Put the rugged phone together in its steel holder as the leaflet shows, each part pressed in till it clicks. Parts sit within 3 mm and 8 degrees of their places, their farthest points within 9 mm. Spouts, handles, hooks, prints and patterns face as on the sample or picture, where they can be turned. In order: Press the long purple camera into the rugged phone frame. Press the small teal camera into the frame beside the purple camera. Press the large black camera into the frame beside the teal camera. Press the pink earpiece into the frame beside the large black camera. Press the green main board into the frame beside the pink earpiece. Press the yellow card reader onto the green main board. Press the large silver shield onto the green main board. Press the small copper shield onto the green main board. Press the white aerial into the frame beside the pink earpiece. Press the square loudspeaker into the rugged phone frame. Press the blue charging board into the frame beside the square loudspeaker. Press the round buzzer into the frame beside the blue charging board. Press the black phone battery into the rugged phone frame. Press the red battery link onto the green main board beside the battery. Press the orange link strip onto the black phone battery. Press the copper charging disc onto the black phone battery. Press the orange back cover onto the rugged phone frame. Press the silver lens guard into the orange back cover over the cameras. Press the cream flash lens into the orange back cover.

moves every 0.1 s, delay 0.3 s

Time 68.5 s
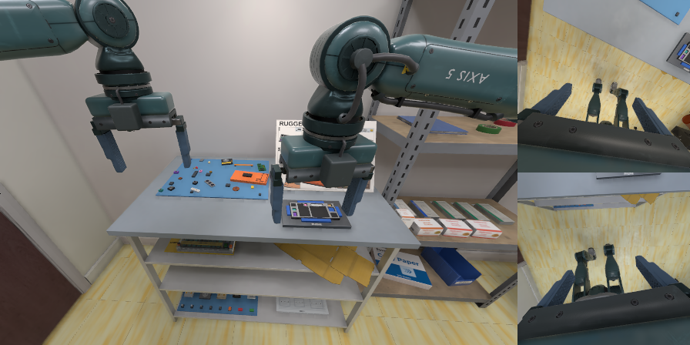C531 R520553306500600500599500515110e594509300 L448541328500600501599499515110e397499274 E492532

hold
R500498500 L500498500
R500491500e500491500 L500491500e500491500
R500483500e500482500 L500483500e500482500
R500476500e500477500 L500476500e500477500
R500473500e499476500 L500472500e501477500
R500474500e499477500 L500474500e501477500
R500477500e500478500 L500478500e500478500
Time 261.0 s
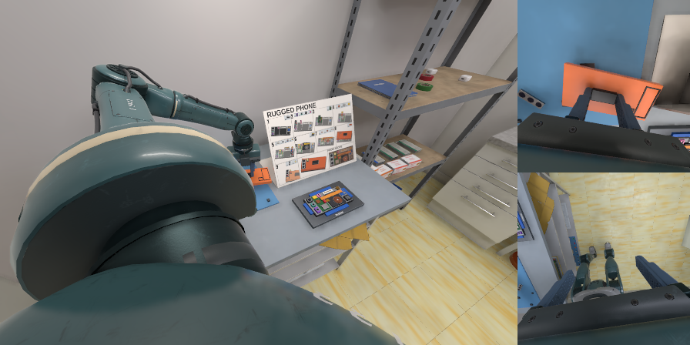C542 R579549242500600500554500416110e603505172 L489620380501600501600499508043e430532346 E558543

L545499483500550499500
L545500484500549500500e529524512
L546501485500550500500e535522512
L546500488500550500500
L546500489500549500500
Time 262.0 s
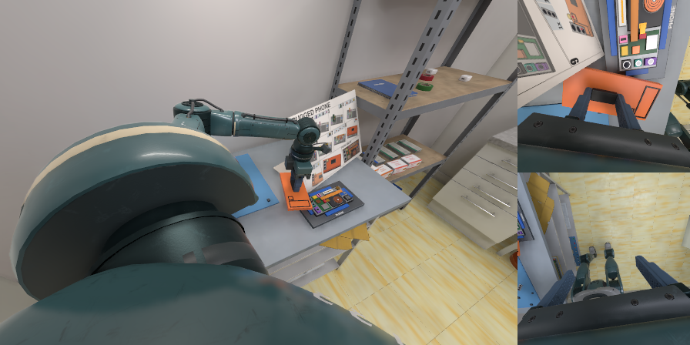C542 R579549242500600500554500416110e604505172 L536618365500600500490500401043e462554356 E558543

L541503496500548500500e541503497
L536505497500540499500
L531508497500529499500
L522509499501517499500
L512510500501508500500
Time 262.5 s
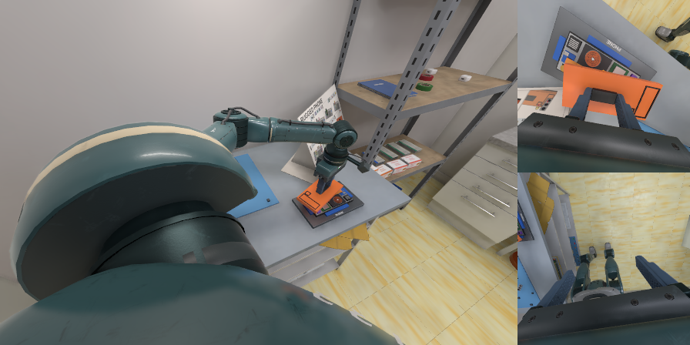C542 R579549242500600500554500416110e603505172 L558619362501600500418501442043e483558355 E558543

L505508500
L502505500
hold
hold
L500500500
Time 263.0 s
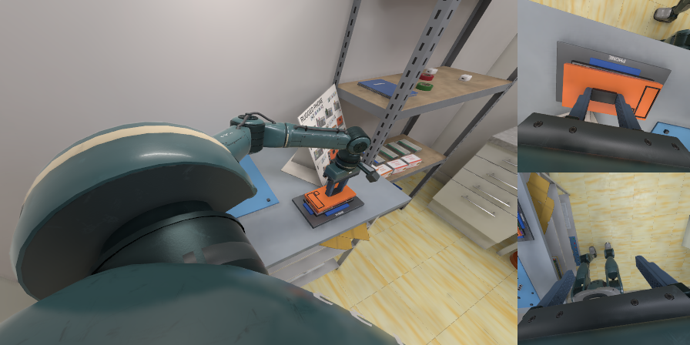C542 R579549242500600500554500416110e603505172 L565623362501600501410501456043e490560353 E558543

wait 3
L500504499498501500500
L500508499498502499500
L500508499
L500506500
L500504500499500500500
L499505500
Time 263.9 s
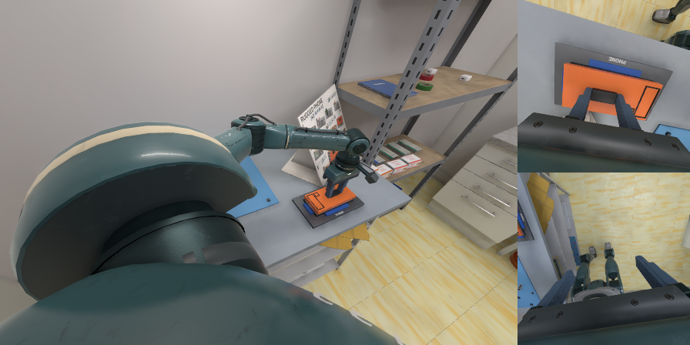C542 R579549242500600500554500416110e603505172 L565626362502600499410501457043e490561353 E558543

L500507500
L500511500
L500514500
L500517500
hold
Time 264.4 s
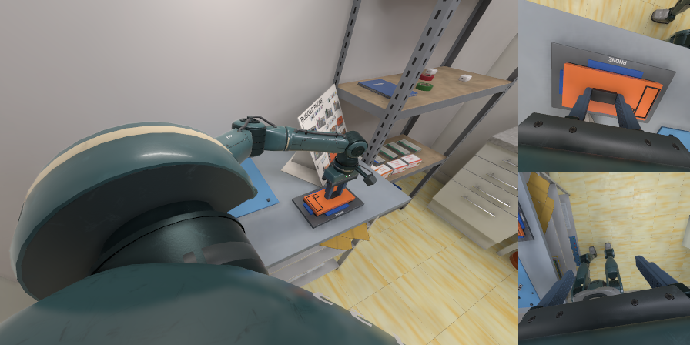C542 R579549242500600500554500416110e603505173 L565627362501600498410500457043e491562353 E558543

hold
L499512500
L499507500
L500505500
L500503500
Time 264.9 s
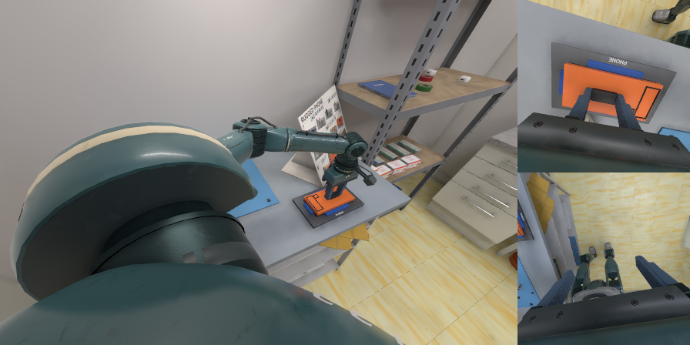C542 R579549242500600500554500416110e604505173 L566627363501600498410501457043e492562353 E558543

hold
L500503500
hold
hold
L500502500500500500510
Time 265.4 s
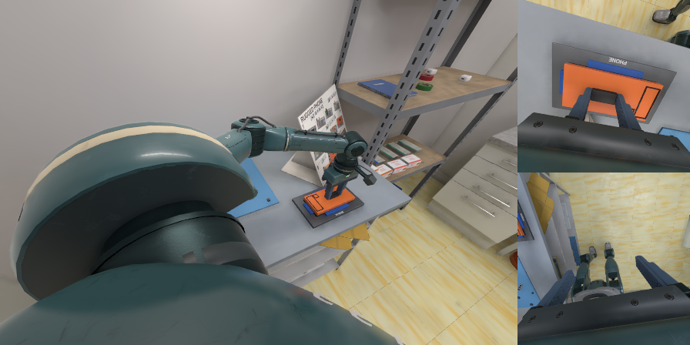C542 R579548242500600500554500416110e603505173 L565627362502600498410501457043e491562353 E558543

L500502500500500500504
L500500500
L500498500
L500493500
L500490500
L500492500
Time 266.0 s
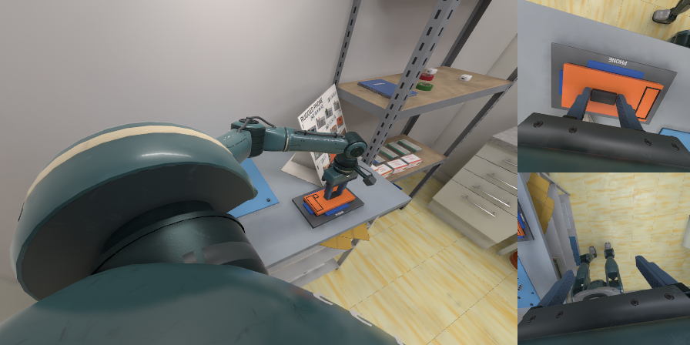C542 R579548242500600500554500416110e603505172 L565627362502600498410501457047e490562353 E558543

hold
hold
hold
L500500500500500500460
L500500500500500500460
L500500500500500500460
